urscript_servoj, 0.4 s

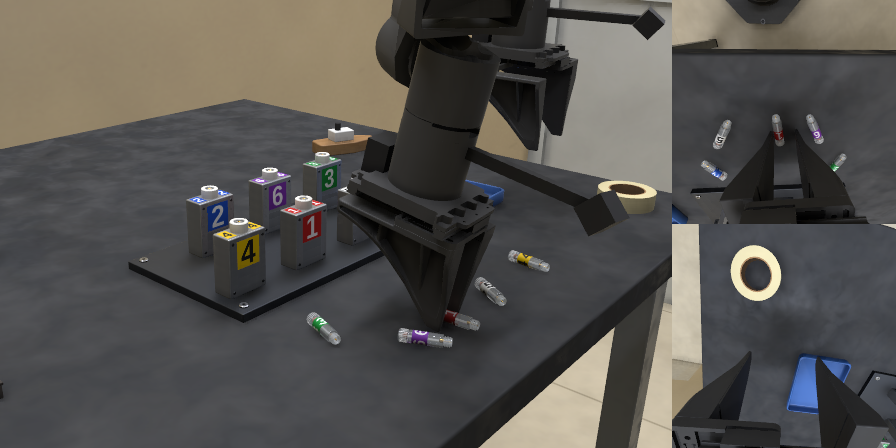R joints 0 26 95 58 90 0, 397 -302 79, 2 0 -100, 1 100 0, 75. L joints 42 36 94 42 99 40, 356 29 13, 20 2 -98, 3 100 3, 25. Camera 132 534 295, 50 -78 -36, -84 -55 2
servoj([-0.0060, 0.4494, 1.6567, 1.0130, 1.5679, -0.0002]) # right
rq_move(0) # right
servoj([0.7354, 0.6289, 1.6387, 0.7388, 1.7206, 0.6949]) # left
rq_move(168) # left

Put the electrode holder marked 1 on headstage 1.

servoj([0.7336, 0.6366, 1.6254, 0.7551, 1.7090, 0.6948]) # left
